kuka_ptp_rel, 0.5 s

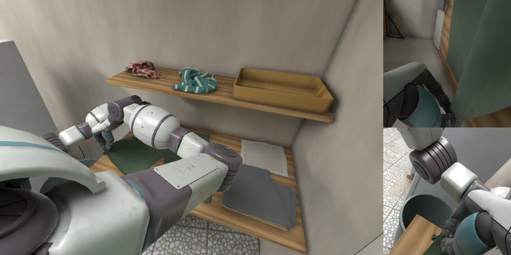R joints 82 11 -82 105 72 -62 -13, 458 284 928, 0 1 -100, -21 98 1, 0, tips 22 54 150, 30 72 154, 6 69 153. L joints 50 30 -20 82 62 -50 -88, 885 270 865, 71 12 -69, -19 98 -3, 0, tips 24 -47 152, 27 -69 154, 9 -56 79. Torso joints 502. Base. Camera 99 -389 1504, 71 42 -57, 52 -85 2

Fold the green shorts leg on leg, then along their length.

R: PTP_REL {A1 3.04, A2 6.56, A3 4.17, A4 6.20, A5 5.68, A6 -3.34, A7 -0.63}
L: PTP_REL {A1 -1.17, A2 -1.81, A3 0.20, A4 4.14, A5 -5.22, A6 3.68, A7 0.20}
